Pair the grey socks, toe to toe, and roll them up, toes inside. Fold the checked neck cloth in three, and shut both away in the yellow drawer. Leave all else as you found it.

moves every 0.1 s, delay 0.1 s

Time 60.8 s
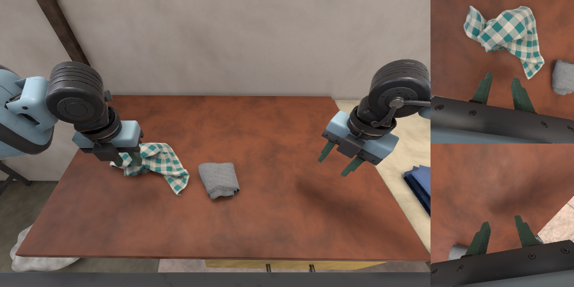C549 R572598317501600500571499430046e634529270 L449596317501599511600499504036e381551279 E500550

B495537500
B495536500
B495535500
B495533500
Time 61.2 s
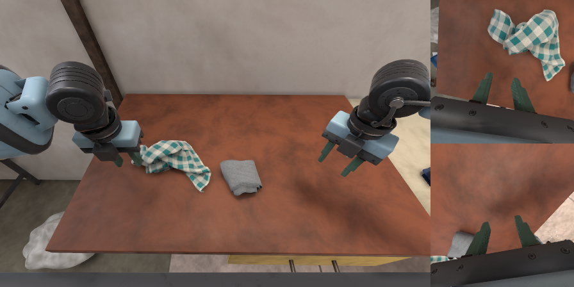C549 R572598317501600500571499430046e634529270 L449596317500599510600499504036e381551279 E500550

B496531500
B496529500
B496526500
B497524500
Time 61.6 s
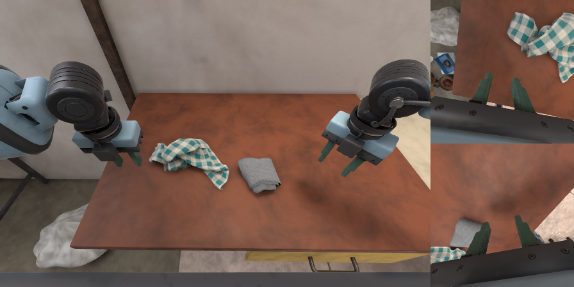C549 R572598317501600500571499430046e633529270 L449596317501599511600499504036e381551279 E500550

B497521500
B497518500
B498514500
B499511500
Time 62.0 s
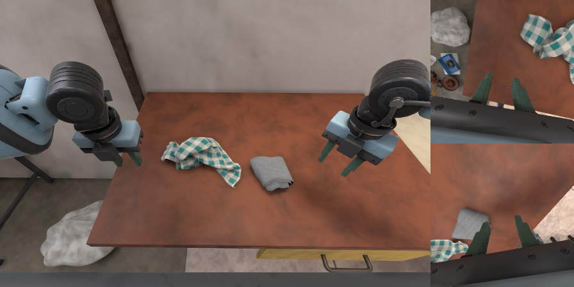C549 R572598317501600500571499430046e633529270 L449596318501599511600499504036e380551279 E500550

B499508500
hold
hold
hold
